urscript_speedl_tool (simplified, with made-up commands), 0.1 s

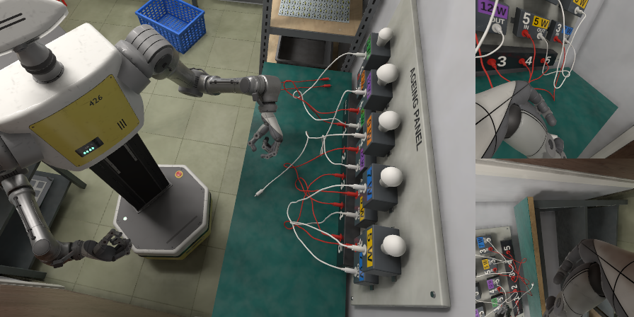R -406 1001 204, 78 -31 55, 58 70 -42, 10, tips 17 32 122, 18 70 123, 7 47 80, -11 43 71. L 50 911 472, -56 59 -58, -78 -13 61, 11, tips 17 -31 122, 18 -70 124, 7 -47 80, -11 -44 71. Base. Camera 1868, -2 90 45, 100 2 0

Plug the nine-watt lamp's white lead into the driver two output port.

right: speedl(in_tool([0.000, 0.000, 0.000, 0.00, 0.00, 0.00]), a=5)
right: rq_move(230)
right: set_thumb([0.000, 0.000, 0.000])
right: set_index([0.000, 0.000, 0.000])
right: set_middle([0.000, 0.000, 0.000])
right: set_ring([0.000, 0.000, 0.000])
left: speedl(in_tool([-0.147, -0.056, 0.149, -0.18, -0.37, 0.46]), a=5)
left: rq_move(228)
left: set_thumb([0.000, 0.000, 0.000])
left: set_index([0.000, 0.000, 0.000])
left: set_middle([0.000, 0.000, 0.000])
left: set_ring([0.000, 0.000, 0.000])
set_base([0.000, 0.000, 0.00])
